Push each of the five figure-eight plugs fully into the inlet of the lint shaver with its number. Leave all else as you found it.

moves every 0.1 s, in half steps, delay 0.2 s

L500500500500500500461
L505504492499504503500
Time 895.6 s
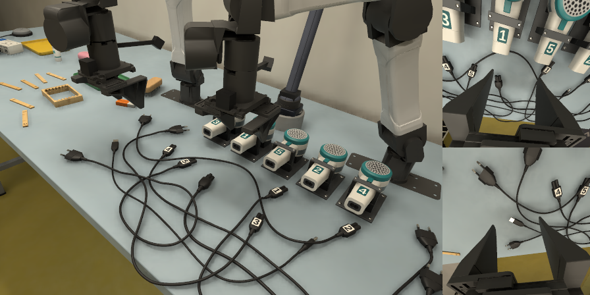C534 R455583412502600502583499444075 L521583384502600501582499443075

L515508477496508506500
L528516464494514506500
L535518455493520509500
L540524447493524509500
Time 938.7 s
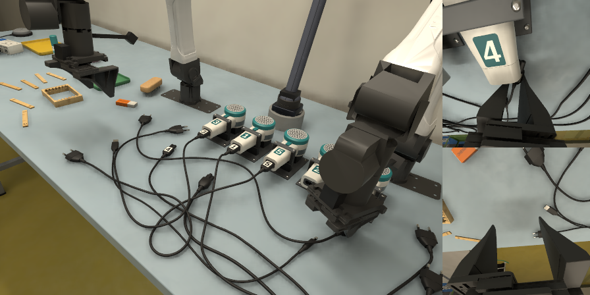C534 R433583425493600496585504447075 L564604341490599495551500414019

L495468491
hold
hold
hold
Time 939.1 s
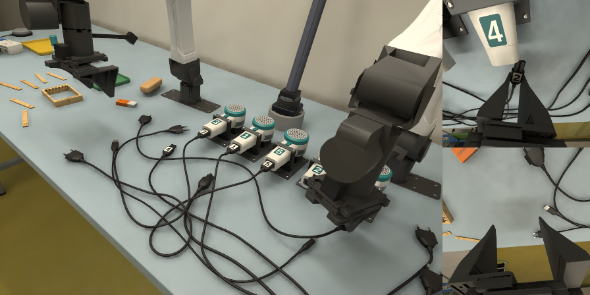C534 R433583425493600496585504447075 L563600340490599494551500414019

L484486502499494503500
L472484512500488500500
L459482517498482501500
L451484522498478501500
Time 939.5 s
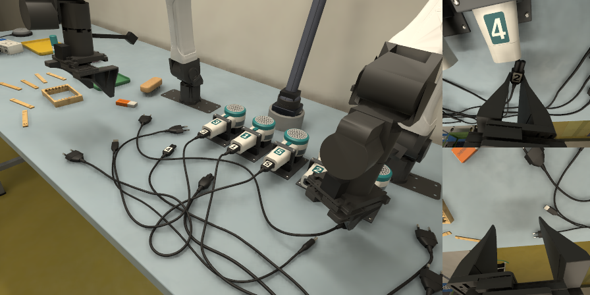C534 R433583425493600496585504447075 L560598342490599494556500417019

L443488525501472502500
L437494527501466502500
L437496527499466503500
L443496525499470503500
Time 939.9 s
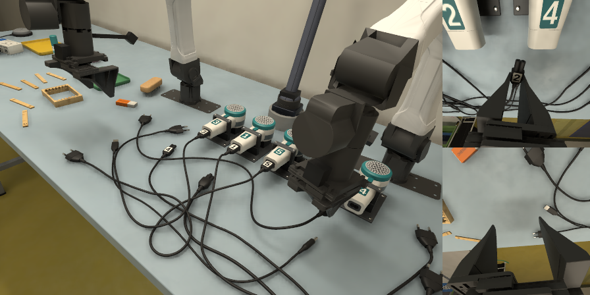C534 R433583425493600496585504447075 L550597347489599492570502429019

L452496522499476503500
L464498519500480500500
L482500521
L497502520
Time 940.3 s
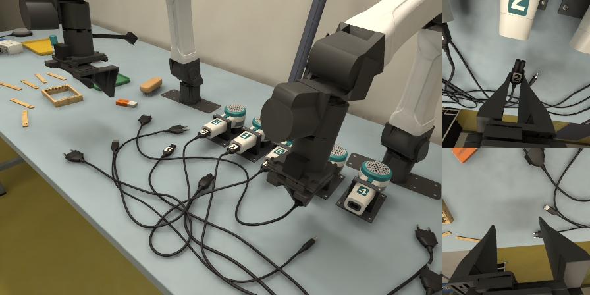C534 R433583425493600496585504447075 L542596351489599490580503440019

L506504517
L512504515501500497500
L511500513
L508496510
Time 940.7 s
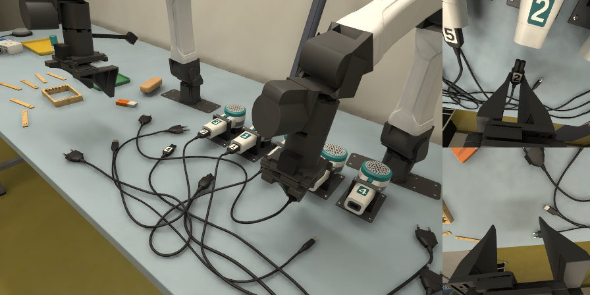C534 R433583425493600496585504447075 L543597354490599491580503441019

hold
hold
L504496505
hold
